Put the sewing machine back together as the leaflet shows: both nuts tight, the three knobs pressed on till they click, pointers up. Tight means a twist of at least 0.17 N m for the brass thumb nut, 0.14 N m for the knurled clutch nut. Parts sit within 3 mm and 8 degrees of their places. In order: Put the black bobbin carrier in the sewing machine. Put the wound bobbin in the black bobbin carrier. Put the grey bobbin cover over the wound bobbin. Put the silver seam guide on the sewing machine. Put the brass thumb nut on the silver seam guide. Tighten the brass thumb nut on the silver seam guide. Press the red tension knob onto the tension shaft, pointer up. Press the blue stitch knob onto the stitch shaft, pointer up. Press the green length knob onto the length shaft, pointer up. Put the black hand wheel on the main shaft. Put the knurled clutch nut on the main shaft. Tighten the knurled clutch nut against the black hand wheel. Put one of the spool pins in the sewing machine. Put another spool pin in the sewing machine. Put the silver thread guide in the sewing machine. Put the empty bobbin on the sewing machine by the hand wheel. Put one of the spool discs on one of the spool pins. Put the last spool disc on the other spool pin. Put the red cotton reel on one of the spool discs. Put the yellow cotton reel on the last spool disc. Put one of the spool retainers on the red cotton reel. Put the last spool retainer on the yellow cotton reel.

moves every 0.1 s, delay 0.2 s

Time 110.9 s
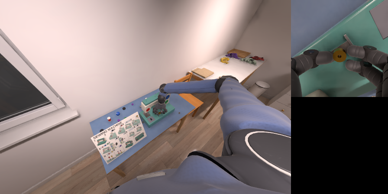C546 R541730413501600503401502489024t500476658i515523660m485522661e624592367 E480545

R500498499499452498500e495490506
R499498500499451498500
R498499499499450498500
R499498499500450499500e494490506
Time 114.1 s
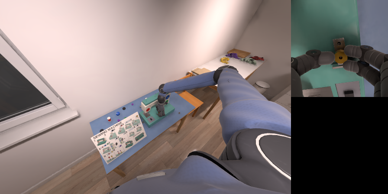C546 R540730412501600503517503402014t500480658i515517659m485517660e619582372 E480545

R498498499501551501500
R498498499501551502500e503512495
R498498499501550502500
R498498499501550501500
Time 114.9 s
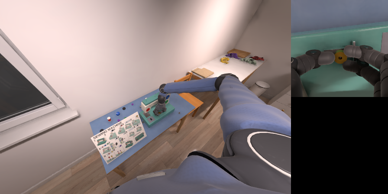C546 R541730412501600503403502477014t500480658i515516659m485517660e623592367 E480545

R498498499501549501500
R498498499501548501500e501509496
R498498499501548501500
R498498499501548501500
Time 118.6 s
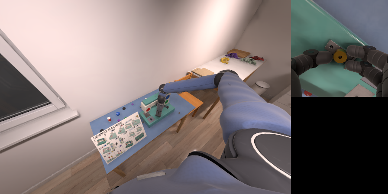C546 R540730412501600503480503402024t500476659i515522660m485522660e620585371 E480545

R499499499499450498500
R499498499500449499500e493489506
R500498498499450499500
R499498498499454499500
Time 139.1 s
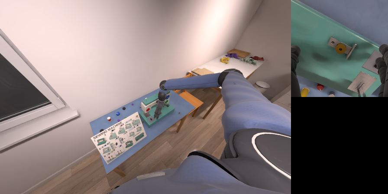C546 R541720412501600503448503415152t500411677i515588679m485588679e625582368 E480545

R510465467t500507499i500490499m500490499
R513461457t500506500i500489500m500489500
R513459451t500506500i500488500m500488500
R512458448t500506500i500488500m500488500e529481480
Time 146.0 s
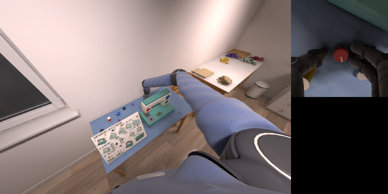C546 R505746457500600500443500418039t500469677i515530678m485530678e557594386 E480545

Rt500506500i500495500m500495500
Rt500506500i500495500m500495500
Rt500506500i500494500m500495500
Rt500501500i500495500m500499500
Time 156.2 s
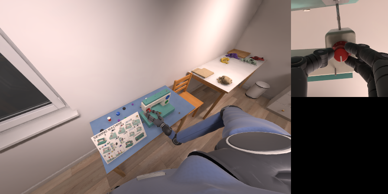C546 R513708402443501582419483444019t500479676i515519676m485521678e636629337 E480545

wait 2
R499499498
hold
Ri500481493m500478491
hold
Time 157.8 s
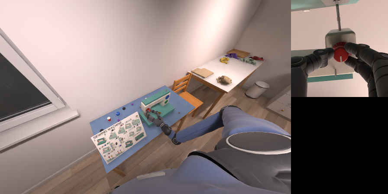C545 R512708403442501582419483443019t500479676i515519676m485521677e634629339 E480545

hold
hold
R493497509
R495497506
R496497504
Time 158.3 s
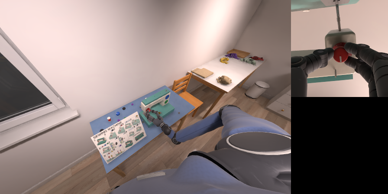C545 R512708404442501582420483443019t500479676i515518676m485521675e633629339 E480545

R498497501
R499497499
R500497497
R501497497
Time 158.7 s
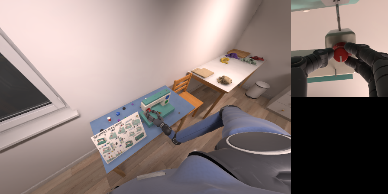C545 R513708402442501582419483444019t500479676i515519676m485521676e635629338 E480545

hold
hold
hold
R498498500
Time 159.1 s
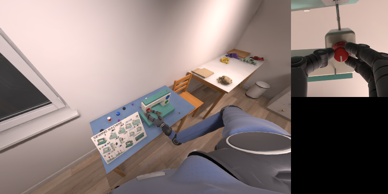C546 R514708401443501582419483444019t500479676i515519677m485522677e636629337 E480545

R497498502
R496499504
R496499505
R495498506
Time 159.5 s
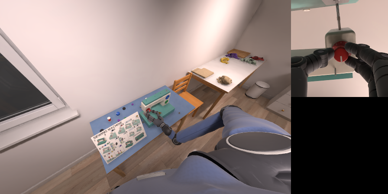C546 R513708402443501582419483444019t500479676i515519677m485522677e635629337 E480545

R494498508
R493498509
R492498511
R491498513
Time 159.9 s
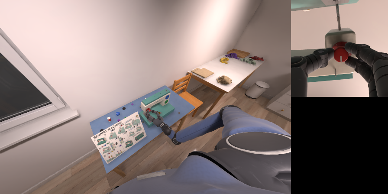C545 R512708403442501582419483443019t500479676i515519676m485522676e634629338 E480545

R494500509
hold
hold
R496500506e497499504
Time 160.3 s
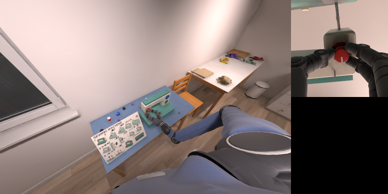C545 R511708405442501582420482443018t500480675i515520677m485523677e634629339 E480545

R499500502e498499503
R501500499
R502500497
R502500497
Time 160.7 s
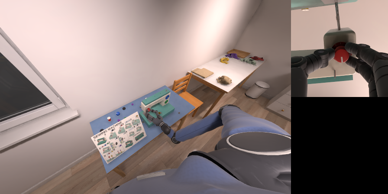C545 R512708404442501582419482443019t500480675i515520677m485523677e634629339 E480545

hold
hold
R500500499t500513495i500490497m500488497
Rt500499500i500499500m500499500
R500500500t500498500i500501500m500501500
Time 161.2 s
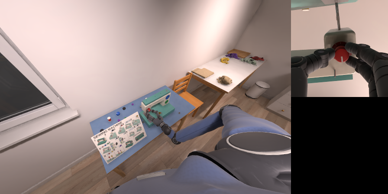C546 R512707403443501582419482444019t500481675i515520677m485523677e635629338 E480545

R501500498t500497500i500502500m500502500
R507499491t500497500i500504500m500503499
R513498482t500491500i500509500m500506499e514500486
R516498475t500490500i500509500m500507499e518502479
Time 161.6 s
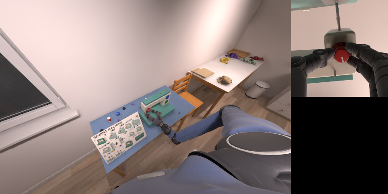C546 R513708402443501582419483444024t500478676i515522677m485527678e636629337 E480545

R515498474m500504500
R510498484t500496501i500504501
hold
hold
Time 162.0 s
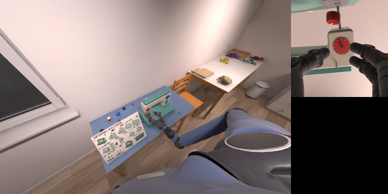C545 R519708393443502582419483444042t500468676i515531677m485532677e641629331 E480545

hold
hold
hold
hold
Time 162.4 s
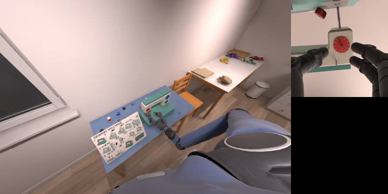C546 R519708393443501582419483444043t500467677i515532678m485532678e641629331 E480545

hold
hold
hold
R500498497499500501500
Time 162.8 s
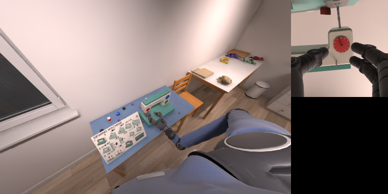C546 R519708393443501582419483444043t500467677i515532678m485532678e641629331 E480545

R507497491496500505500
R515497485492499510500e518494485
R519496484486499517500e524491479
R521495486481499523500
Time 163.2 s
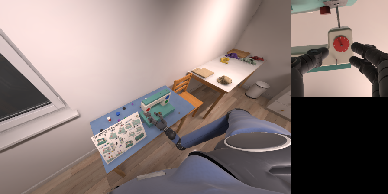C546 R521707391443502582420476445043t500467677i515532678m485532678e645628328 E480545

R520495492477499527500
R518496496474499531500
R517497500471499533500e517479495
R516499502470499533500e515478498
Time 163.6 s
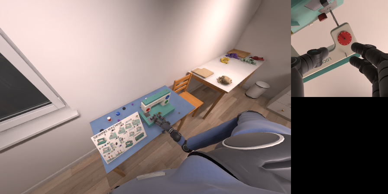C545 R530706387440505580437435457043t500467677i515532678m485532678e654621322 E480545

R514499505470500532500e513481498
R512501507471501531500e511484497
R509502509470501531500e509486498
R508503511469502531500e507487500
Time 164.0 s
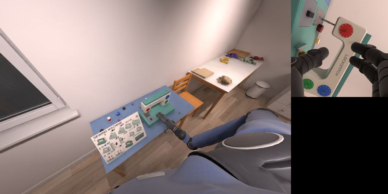C546 R536706388436510577479402495043t500467677i515532678m485532678e659614321 E480545

R505504512468502530500
R503504514468503530500
R501506516468504530500
R497507517468504529500
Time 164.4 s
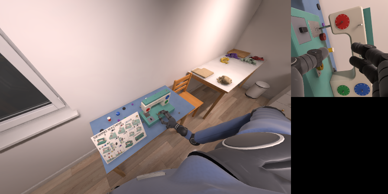C546 R539708394433514573524411539043t500467677i515532678m485532678e661610321 E480545

R491509519471504526500e494503507
R486511523476504521500
R479514528482503516500
R476517531488502510500
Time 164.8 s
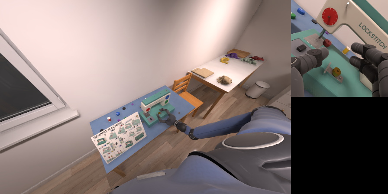C545 R537713402431517570557454568043t500467677i515532678m485532678e658612323 E480545

R478516529494501505500
R483512522
R490506512e489507509
R495501504499501499500
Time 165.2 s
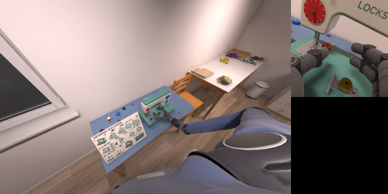C546 R528720415430518569564473572043t500467677i515532678m485532678e650621327 E480545

hold
hold
hold
hold
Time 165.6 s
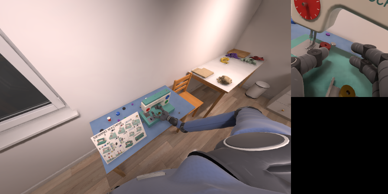C546 R527721417430519569564473572043t500467677i515532678m485532678e649621328 E480545

hold
hold
R499497499
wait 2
R499499500500499500500
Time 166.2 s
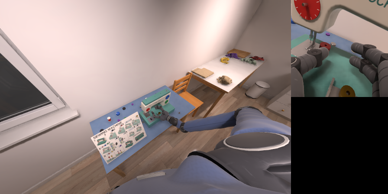C546 R526721417430519569564473572043t500467677i515532678m485532678e649621328 E480545

R494498505499496500500
R488497511498493499500
R485498514497492499500
R484498515497492499500
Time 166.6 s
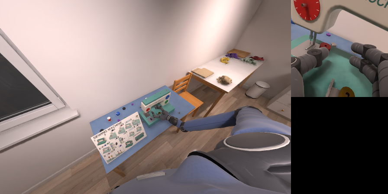C546 R525721419428520566561474575043t500467677i515532678m485532678e648620331 E480545

R483498513497493499500
R483499512498495499500
R486503507
R491505505
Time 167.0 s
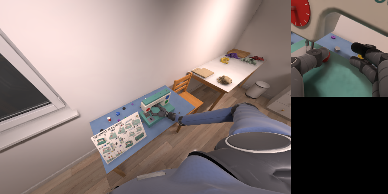C546 R518721425421523557553476582043t500467677i515532678m485532678e645619335 E480545

R496504501500500499500
hold
hold
hold
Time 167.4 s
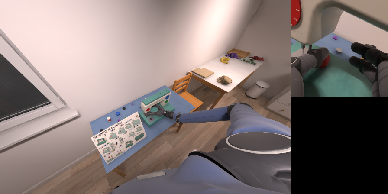C546 R515723427421524556552476582043t500467677i515532678m485532678e643621336 E480545

R499499499
hold
hold
R500499499
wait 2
R499499499
R499500499e497500503
hold
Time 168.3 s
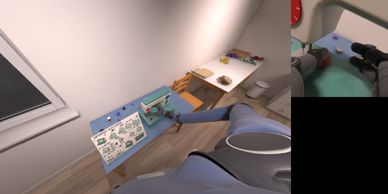C546 R514724427421524556552477582043t500467677i515532678m485532678e642621336 E480545

Rt500499500
hold
hold
R503499498
R507500497
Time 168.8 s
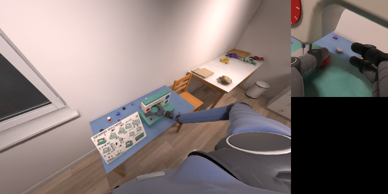C546 R514724427421524556552477582043t500467677i515532678m485532678e642621337 E480545

R509500497t500499500
R510500497
R511500497
R511500497
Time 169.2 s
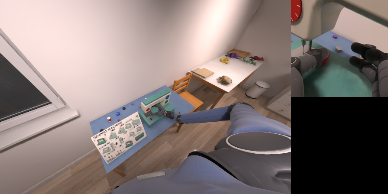C546 R517724427421524556552477582043t500467677i515532678m485532678e644620336 E480545

R511501497t500499500
R511501497
R509501497t500498500
R507499498
